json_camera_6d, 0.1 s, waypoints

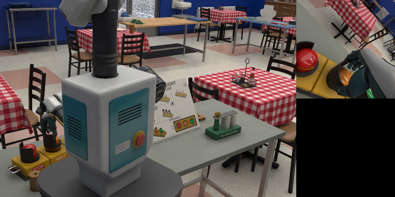R -447 163 1498, -4 93 36, -72 -28 64, 60, tips 15 11 124, 22 93 125, 4 79 124, -12 81 122, -27 83 109. Base. Camera 854, 4 -93 -37
{"arm": {"position": [-0.447, 0.163, 1.498], "rotation": [-0.694, 0.232, -0.681, -0.718, -0.283, 0.636], "gripper": 0.060, "thumb": [0.015, 0.011, 0.124], "index": [0.022, 0.093, 0.125], "middle": [0.004, 0.079, 0.124], "ring": [-0.012, 0.081, 0.122], "little": [-0.027, 0.083, 0.109]}, "base": [0.000, 0.000, 0.000]}

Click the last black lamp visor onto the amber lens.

{"arm": {"position": [-0.447, 0.182, 1.505], "rotation": [-0.688, 0.236, -0.686, -0.724, -0.283, 0.629], "gripper": 0.047, "thumb": [0.016, 0.017, 0.124], "index": [0.021, 0.084, 0.126], "middle": [0.004, 0.081, 0.125], "ring": [-0.012, 0.082, 0.122], "little": [-0.027, 0.083, 0.109]}, "base": [0.001, 0.000, 0.000]}
